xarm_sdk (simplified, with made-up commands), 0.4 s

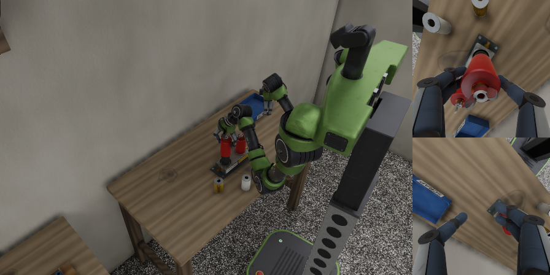R 453 -318 1078, 0 0 -100, -58 81 0, 49, tips 0 -34 145, 12 33 147, -12 33 147. L 523 -36 1019, 1 0 -100, 97 26 1, 50, tips 0 34 145, 12 -33 146, -12 -33 146. Base. Camera -148 1029 2304, 42 -57 -70, -81 -58 -2
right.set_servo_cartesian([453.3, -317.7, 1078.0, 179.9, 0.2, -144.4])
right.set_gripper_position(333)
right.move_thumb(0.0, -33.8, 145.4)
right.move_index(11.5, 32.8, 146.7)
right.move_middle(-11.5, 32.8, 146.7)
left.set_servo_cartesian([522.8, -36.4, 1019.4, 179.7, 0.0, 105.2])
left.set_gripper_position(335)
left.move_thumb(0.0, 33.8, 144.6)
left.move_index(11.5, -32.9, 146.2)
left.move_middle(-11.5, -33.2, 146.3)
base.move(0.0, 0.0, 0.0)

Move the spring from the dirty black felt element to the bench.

right.set_servo_cartesian([453.4, -317.8, 1077.8, 179.9, 0.2, -144.4])
right.set_gripper_position(338)
right.move_thumb(0.0, -34.3, 145.5)
right.move_index(11.5, 32.6, 146.7)
right.move_middle(-11.5, 32.6, 146.7)
left.set_servo_cartesian([517.5, -12.8, 1100.2, 179.7, -0.1, 107.7])
left.set_gripper_position(236)
left.move_thumb(0.0, 12.7, 139.6)
left.move_index(11.5, -15.2, 142.2)
left.move_middle(-11.5, -14.5, 142.3)
base.move(-0.1, 0.0, 0.0)
